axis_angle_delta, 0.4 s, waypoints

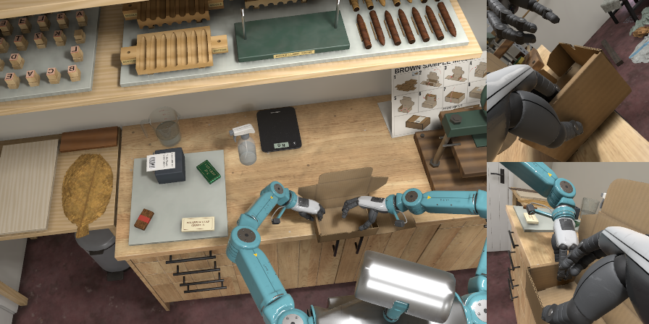R 444 -26 139, -24 52 -82, 68 69 24, 55, tips 15 12 124, 21 81 125, 4 82 125. L 515 95 41, -3 -24 -97, 14 96 -24, 3, tips 16 -40 123, 20 -60 125, 4 -57 125. Base. Camera -240 290 1676, 54 2 -84, -8 -99 -8

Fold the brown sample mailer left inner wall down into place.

right position: -0.2 -1.2 0.0; rotation: 0.57 0.65 -0.50 17.8; gripper: 5.5; thumb: 0.0 0.0 0.0; index: 0.0 0.0 0.0; middle: 0.0 0.0 0.0
left position: 0.0 0.0 0.0; rotation: -0.23 0.56 -0.79 0.1; gripper: 0.0; thumb: 0.2 -2.4 -1.1; index: 0.0 1.6 -0.6; middle: 0.1 1.0 -0.5
